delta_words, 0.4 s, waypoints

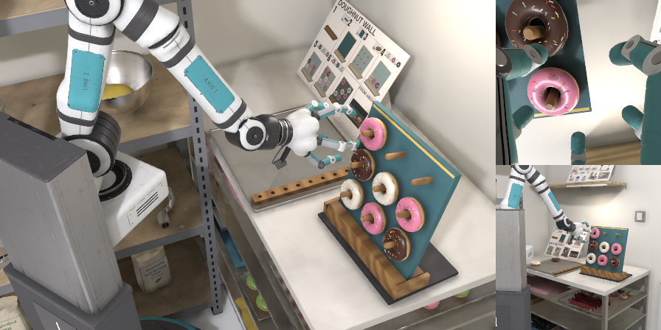R 181 854 1078, 84 36 41, 9 -83 55, 99, tips 0 -58 147, 55 -18 146, 34 47 147, -34 47 146, -55 -18 146. Base. Camera 1146, -2 66 75, 100 3 0

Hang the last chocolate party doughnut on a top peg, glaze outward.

R left 36 down 63 away 134 tipnear 12 ccw 1 tipleft 23 open 1i500500500m501501500r499501500l500500500 B500500500
